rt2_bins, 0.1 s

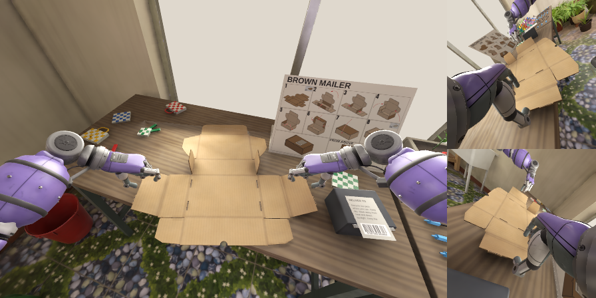R 479 -253 58, 4 20 -98, 18 96 21, 35, tips 16 12 113, 15 81 112, 6 43 74, -10 40 66. L 485 240 58, 4 -20 -98, -17 96 -21, 36, tips 15 -12 113, 15 -81 113, 6 -43 75, -10 -40 65. Base. Head -1 45. Camera 164 -1 531, 71 -1 -71, -1 -100 0

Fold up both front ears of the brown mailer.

0 113 136 128 128 128 128 162 128 128 128 128 128 128 128 128 128 128 128 128 114 121 128 128 128 128 161 128 129 128 128 128 128 128 128 128 128 128 128 128 128 128 128 128
